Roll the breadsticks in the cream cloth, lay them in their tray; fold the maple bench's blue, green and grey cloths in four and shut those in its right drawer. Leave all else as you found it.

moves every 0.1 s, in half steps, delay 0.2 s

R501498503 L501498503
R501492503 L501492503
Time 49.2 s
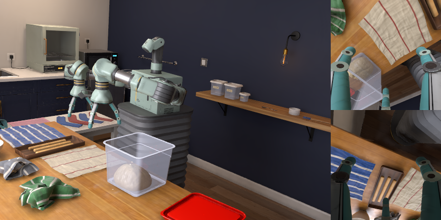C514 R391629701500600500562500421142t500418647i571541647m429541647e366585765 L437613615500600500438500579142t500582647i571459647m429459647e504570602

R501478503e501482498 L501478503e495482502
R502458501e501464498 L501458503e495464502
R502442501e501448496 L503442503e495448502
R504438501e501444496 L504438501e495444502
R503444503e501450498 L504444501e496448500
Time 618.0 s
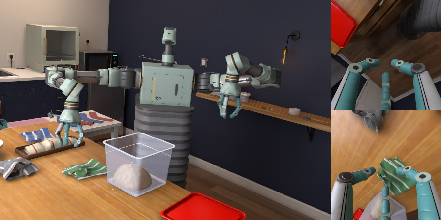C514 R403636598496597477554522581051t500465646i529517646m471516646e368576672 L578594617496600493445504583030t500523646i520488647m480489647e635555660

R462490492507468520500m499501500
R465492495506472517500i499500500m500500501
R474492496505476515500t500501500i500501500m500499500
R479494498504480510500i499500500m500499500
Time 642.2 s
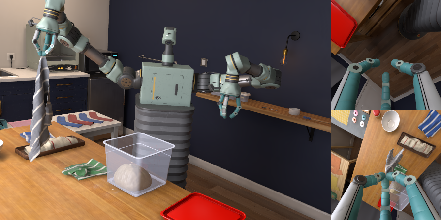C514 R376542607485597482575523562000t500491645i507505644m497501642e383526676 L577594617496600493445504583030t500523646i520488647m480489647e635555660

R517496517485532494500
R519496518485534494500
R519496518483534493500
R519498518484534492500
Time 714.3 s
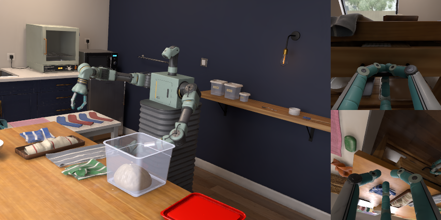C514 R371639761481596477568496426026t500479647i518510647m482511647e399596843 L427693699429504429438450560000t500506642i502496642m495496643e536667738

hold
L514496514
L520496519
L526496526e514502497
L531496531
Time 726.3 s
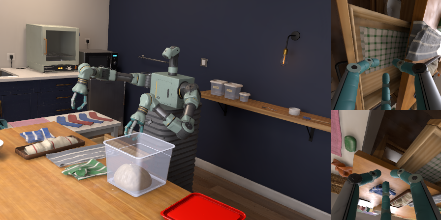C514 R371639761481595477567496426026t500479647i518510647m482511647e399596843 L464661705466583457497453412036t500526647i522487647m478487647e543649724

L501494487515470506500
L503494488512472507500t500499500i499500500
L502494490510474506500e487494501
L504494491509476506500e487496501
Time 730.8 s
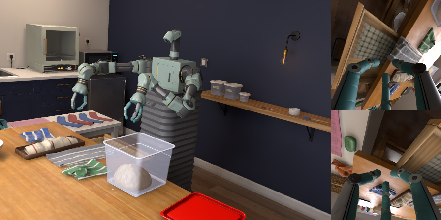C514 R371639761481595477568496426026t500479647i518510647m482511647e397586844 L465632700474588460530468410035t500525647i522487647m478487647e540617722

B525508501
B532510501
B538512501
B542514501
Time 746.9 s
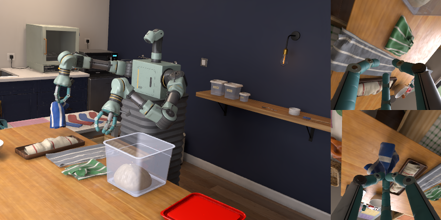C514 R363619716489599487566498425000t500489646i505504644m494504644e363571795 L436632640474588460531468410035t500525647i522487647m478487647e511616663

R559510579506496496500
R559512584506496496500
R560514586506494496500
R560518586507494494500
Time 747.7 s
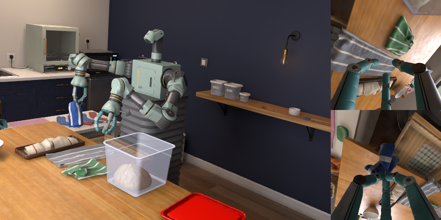C514 R381624742493599492570499429000t500489646i505504644m494504644e359575813 L436632640474588460531468411035t500525647i522487647m478487647e511617663

R532544532503498497500
R530556523504500500500
R528568517504500500500
R525576512504500501500
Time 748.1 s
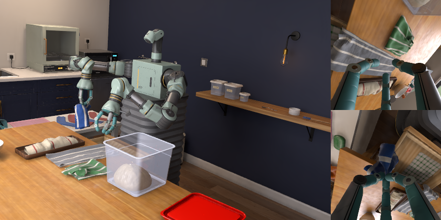C514 R387631749495600494571499429000t500489646i505504644m494504644e359580815 L436632640475588460531468411035t500525647i522487647m478487647e511617663

R524580510506500502500
R524578505506500502500
R522574500505500504500
R525566491506500507500
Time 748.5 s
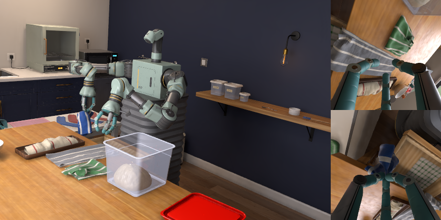C514 R391643751494600497571502429000t500489646i505504644m494504644e359587814 L436632640475588460531468411035t500525647i522487647m478487647e511617663

R531560482509500510500
R540554469514500514500
R547552456516500515500
R552548450517502517500
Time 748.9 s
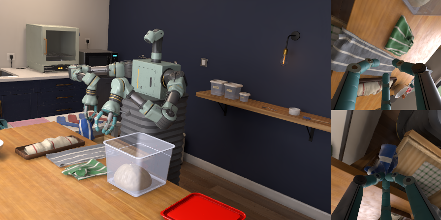C514 R395654750490600501571507429000t500489646i505504644m494504644e361593805 L436632640475588460531468411035t500525647i522487647m478487647e511617663

R555546449519502518500
R551542452519502518500
R550540455517500517500
R547540456517500517500
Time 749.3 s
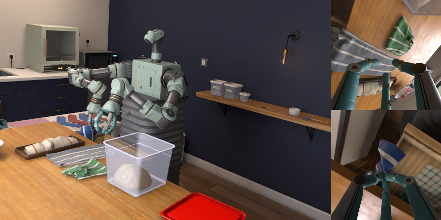C514 R403663742481598511569521430000t500489646i505504644m494504644e368596785 L436632640475588460531468411035t500525647i522487647m478487647e511616663

R546540456517500517500
R542538459515500517500
R539534462514500514500
R534528468512500513500
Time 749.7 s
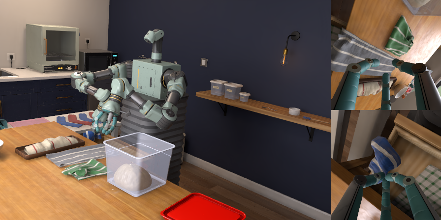C514 R410669735471594520566534433000t500489646i505504644m494504644e378599768 L436632640475588460531468411035t500525647i522487647m478487647e511616663

R527522476509500510500
R519512486506500507500
hold
hold
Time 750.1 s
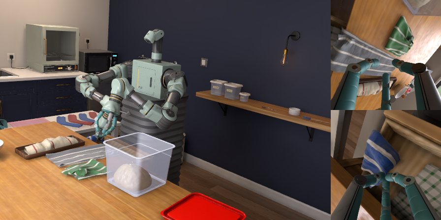C514 R415674730465590526563543435000t500489646i505504644m494504644e386601759 L436632640474588460531468410035t500525647i522487647m478487647e511616663

hold
hold
hold
hold
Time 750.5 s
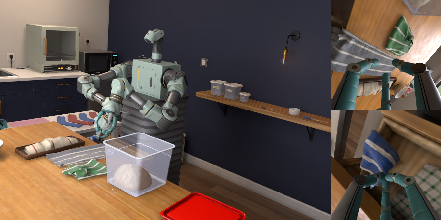C514 R416675729464589527563544436000t500489646i505504644m494504644e387601758 L436632640474588460531468410035t500525647i522487647m478487647e511616663

hold
R497500503
hold
hold
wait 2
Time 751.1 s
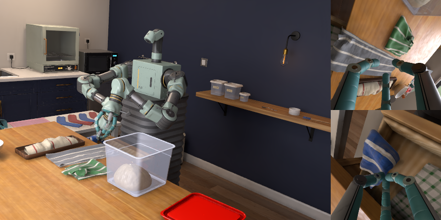C514 R416675729464589527563544436000t500489646i505504644m494504644e387601759 L436632640474588460531468410035t500525647i522487647m478487647e511616663

R508508497503500503500
R513522490506500507500
R523540481509500510500
R527550476513502511500
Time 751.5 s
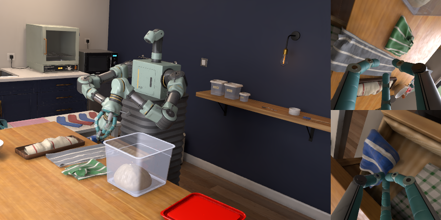C514 R416676729463589528562546437000t500489646i505504644m494504644e389602757 L436632640474588460531468411035t500525647i522487647m478487647e511616663

R530554473512502513500e575526448
R530552473512500513500e577526451
R528548472509500510500e575526457
R527544476508500507500
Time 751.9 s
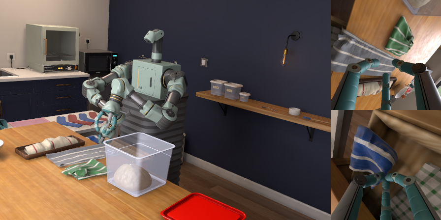C514 R420685724457584534558555439000t500489646i505504644m494504644e400606749 L436633640474588460531468411035t500525647i522487647m478487647e511617663

R524540477506500507500
R524536477506500507500
R523530479506500507500
R523524479
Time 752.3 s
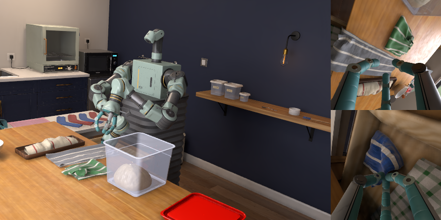C514 R424692720454580538555560442000t500489646i505504644m494504644e411611745 L436632640474588460531468410035t500525647i522487647m478487647e511616663

R523516479503500503500
R523510479
R523506481501500503500
R522504483
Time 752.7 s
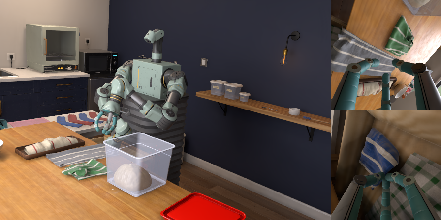C514 R428695717452578540554562443000t500489646i505504644m494504644e420614742 L436632640474588460531468410035t500525647i522487647m478487647e511616663

R519504486
R515502489
R509500493
hold
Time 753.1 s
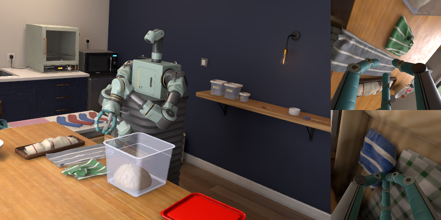C514 R431697714451577540553563444000t500489646i505504644m494504644e425615740 L436632640474588460531468410035t500525647i522487647m478487647e511616663

R502498501
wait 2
R497496501
R496496500
R492494499
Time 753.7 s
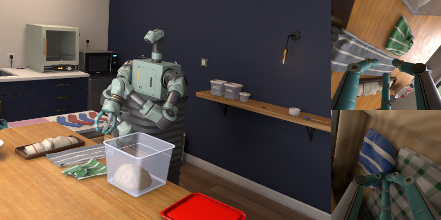C514 R432697713451577540553563444000t500489646i505504644m494504644e427616740 L436632640474588460531468410035t500525647i522487647m478487647e511616663

R491494501
hold
hold
hold
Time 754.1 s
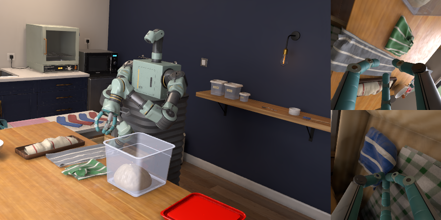C514 R431696713451577540553563444000t500489646i505504644m494504644e426615740 L436632640474588460531468410035t500525647i522487647m478487647e511616663

hold
R501498503502500501500
hold
R501496503t500510495i491494494m510493494
Rt500505498i497497498m504497498
Rt500497500i506502502m495502501
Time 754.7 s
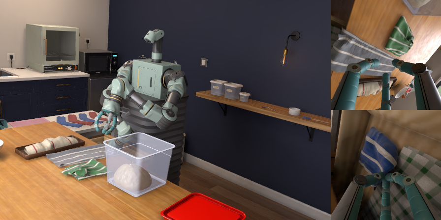C514 R431696712451577541553564444000t500489646i505504644m494504644e427615740 L436632640474588460531468410035t500525647i522487647m478487647e511616663

R501496503t500495501i508504503m492504502
R501496503t500495501i509504503m492504502
Ri505503502m495503502
Rt500497500i504502500m496502500
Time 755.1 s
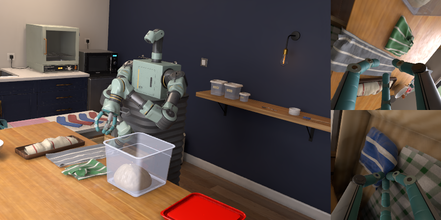C514 R431696712451577541553564444010t500486646i511506646m489506646e427615740 L436632640474588460531468410035t500525647i522487647m478487647e511616663

R501496503m497502500
Rt500498500m498501500
hold
Rt500497500i503502500m498501500
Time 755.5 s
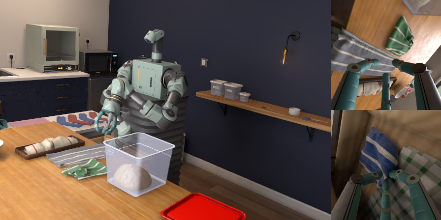C514 R431696712451577541553564444020t500482647i516509646m484509646e427615740 L436632640474588460531468410035t500525647i522487647m478487647e511616663

hold
R501496503m498501500
hold
R502494501498500499500
R505488498
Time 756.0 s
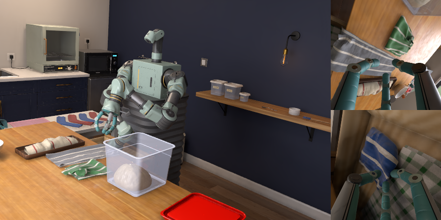C514 R431696712451577541553564444025t500479647i518511646m482510646e427615740 L436632640474588460531468410035t500525647i522487647m478487647e511616663

R509484495496500499500t500499500
R512482492497500497500
R512482492497500497500
R511482489497500497500
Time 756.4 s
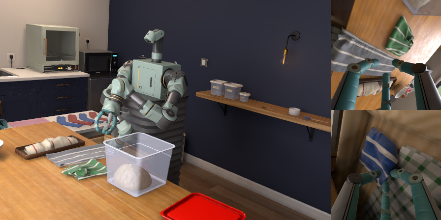C514 R432694711452578540554563443026t500478647i518511646m482510646e427614739 L436632640474588460531468410035t500525647i522487647m478487647e511616663

R509484493
R506488496
hold
hold
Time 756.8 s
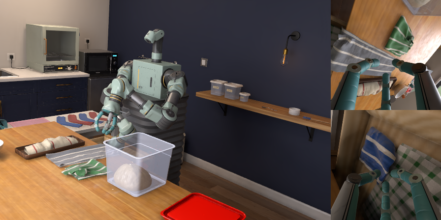C514 R434692709453579539554561443026t500478647i518511646m482510646e427612738 L436632640474588460531468410035t500525647i522487647m478487647e511616663

hold
R498486506497498497500 L503502499
R497472507491498494500 L506510491499500497500
R494456509488500491500 L507520481497498497500
R492444510485500488500 L507526477495498496500t500501500i501500500
